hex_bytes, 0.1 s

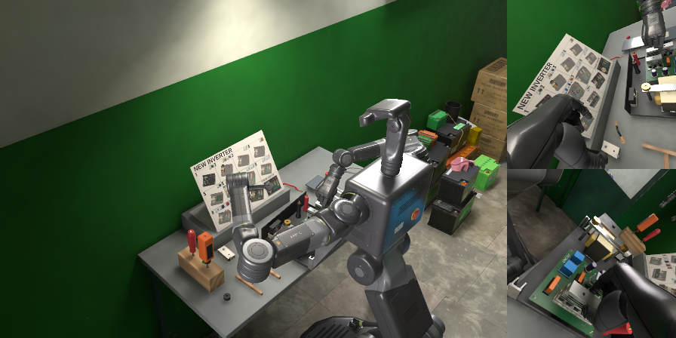R 304 1291 1554, -5 100 2, -64 -1 -77, 5, tips 16 34 123, 15 63 125, 7 45 62, -10 43 56, -22 42 51. L -38 1104 1320, 0 100 0, -3 0 -100, 42, tips 15 -8 124, 14 -85 125, 7 -44 75, -10 -40 66, -21 -39 60. Base. Camera 1375, 0 57 82, 100 1 0

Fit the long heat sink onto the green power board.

7FE7F3816800800800FFF7FB8018138008008008008008008008008008008008008008008008008008008FF800800800800800800800800800800800800800800800800800800
